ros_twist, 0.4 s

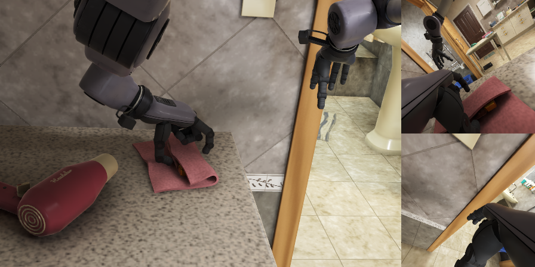R 620 57 106, 0 0 -100, 100 0 0, 96, tips 15 -12 123, 26 105 124, 5 106 125, -16 106 122, -40 102 103. L 405 316 23, 13 -27 -95, -42 86 -30, 40, tips 16 -9 117, 24 -84 118, 5 -44 74, -11 -40 66, -27 -38 60. Camera -462 206 506, 89 9 -44, 14 -99 8

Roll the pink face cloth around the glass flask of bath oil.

right_twist: {linear: {x: 0.000, y: 0.000, z: 0.000}, angular: {x: 0.00, y: 0.00, z: 0.00}}
right_gripper: {position: 0.096}
right_thumb: {thumb_x: 0.000, thumb_y: 0.000, thumb_z: 0.000}
right_index: {index_x: 0.000, index_y: 0.000, index_z: 0.000}
right_middle: {middle_x: 0.000, middle_y: 0.000, middle_z: 0.000}
right_ring: {ring_x: 0.000, ring_y: 0.000, ring_z: 0.000}
right_little: {little_x: 0.000, little_y: 0.000, little_z: 0.000}
left_twist: {linear: {x: -0.017, y: 0.044, z: 0.021}, angular: {x: 0.19, y: 0.09, z: 0.00}}
left_gripper: {position: 0.039}
left_thumb: {thumb_x: 0.000, thumb_y: 0.000, thumb_z: 0.000}
left_index: {index_x: 0.000, index_y: 0.000, index_z: 0.000}
left_middle: {middle_x: 0.000, middle_y: 0.000, middle_z: 0.000}
left_ring: {ring_x: 0.000, ring_y: 0.000, ring_z: 0.000}
left_little: {little_x: 0.000, little_y: 0.000, little_z: 0.000}
